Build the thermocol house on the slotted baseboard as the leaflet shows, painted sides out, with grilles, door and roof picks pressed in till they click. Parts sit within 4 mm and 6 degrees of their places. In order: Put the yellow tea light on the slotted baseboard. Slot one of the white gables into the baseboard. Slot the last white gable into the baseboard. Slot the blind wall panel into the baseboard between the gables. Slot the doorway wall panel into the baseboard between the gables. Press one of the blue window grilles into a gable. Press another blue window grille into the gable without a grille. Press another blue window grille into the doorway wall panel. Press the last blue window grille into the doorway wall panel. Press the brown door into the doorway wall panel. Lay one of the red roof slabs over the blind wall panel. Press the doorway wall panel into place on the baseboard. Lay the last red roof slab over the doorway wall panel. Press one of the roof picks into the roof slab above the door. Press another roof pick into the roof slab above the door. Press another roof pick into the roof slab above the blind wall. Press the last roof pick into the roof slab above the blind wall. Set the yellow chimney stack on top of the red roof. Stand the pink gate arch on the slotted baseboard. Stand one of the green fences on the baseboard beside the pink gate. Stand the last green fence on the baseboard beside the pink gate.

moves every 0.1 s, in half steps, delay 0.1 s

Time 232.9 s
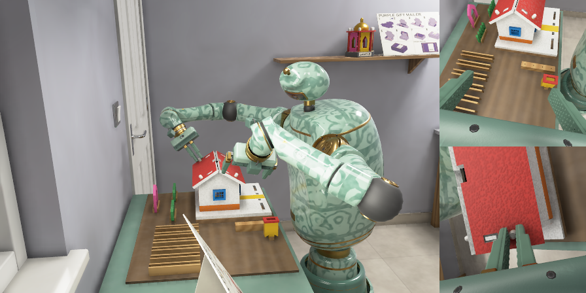C515 R475623645556576468418557494011e510581695 L514595525478569569597520512110e581584449

hold
hold
R503500499
hold
hold
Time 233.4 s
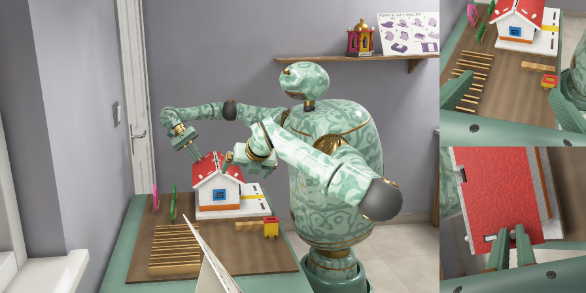C515 R475623645556577468418557494011e510581695 L514595525478569569597520512110e581584449

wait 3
R502500501
hold
hold
R503500499500500500511
hold
hold
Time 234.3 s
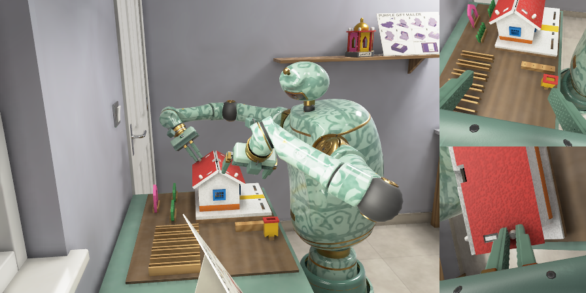C515 R475623645556577468418557494022e510581695 L514595525478569569597520512110e581584449

hold
R494490504
R482472511
R484458497498492505527
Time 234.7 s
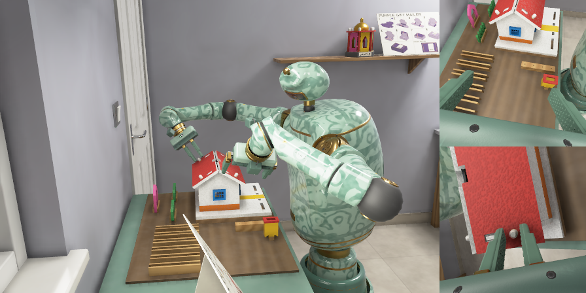C515 R474622646556576468418557494022e510581695 L514595525478569569597520512110e581584449

R502448466492478512500
R521450439488466517500
R535456422486460520500
R546468413485460519500
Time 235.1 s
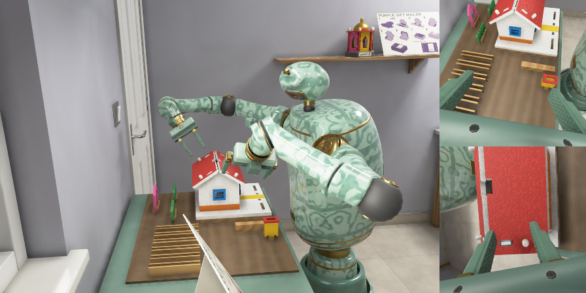C515 R477610635553581475416546471049e507574690 L514595525478569569597520512110e581584449

R551476411485460519500
R553484412485460518500
R553490412486458516500
R555498411487460514500
